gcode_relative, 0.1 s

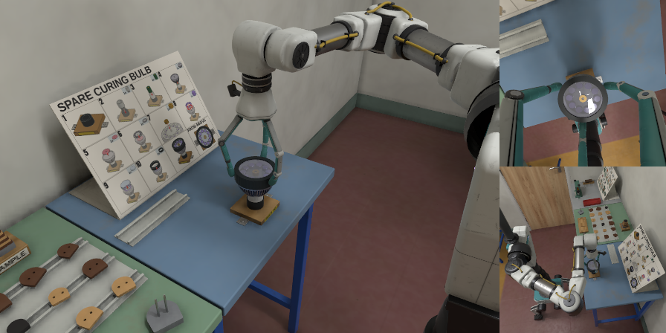R 495 -98 119, 0 0 -100, -73 -69 0, 95, tips 0 -54 199, 47 27 200, -47 27 200. Base. Camera 100 528 644, 45 -69 -57, -83 -55 0

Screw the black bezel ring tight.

G91 G1 X-0.2 Y0.5 Z0.0 A0.0 B0.0 C-12.2 S79.6
